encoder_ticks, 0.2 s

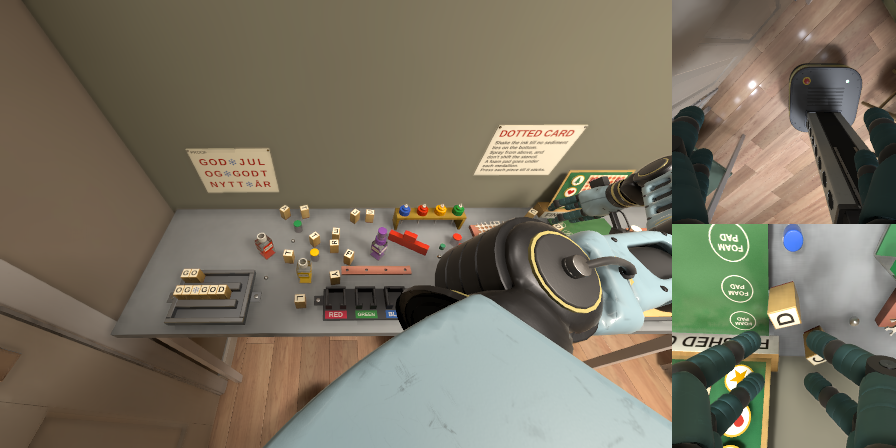R joints 111 131 -103 44 98 -65 -140, -8 -824 75, 32 -28 -90, 66 76 0, 32, tips 19 -24 131, 19 24 131, -19 24 131, -19 -24 131. L joints 148 81 -117 141 120 -103 151, 281 257 298, 0 0 -100, 0 -100 0, 112, tips 19 66 131, 19 -66 131, -19 -66 131, -19 66 131. Torso joints 697. Base. Head -46 50. Camera 104 -57 592, 45 -46 -77, -71 -70 0
3309,3540,875,2543,3162,1310,456,32,19,-24,131,19,24,131,-19,24,131,-19,-24,131,3735,2969,721,3647,3410,877,3766,112,19,66,131,19,-66,131,-19,-66,131,-19,66,131,697,0,0,2048,1530,2617

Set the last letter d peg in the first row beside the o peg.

3319,3541,864,2540,3159,1318,459,32,19,-24,131,19,24,131,-19,24,130,-19,-23,131,3735,2969,721,3647,3410,877,3766,112,19,66,131,19,-66,131,-19,-66,131,-19,66,131,697,0,0,2048,1531,2617
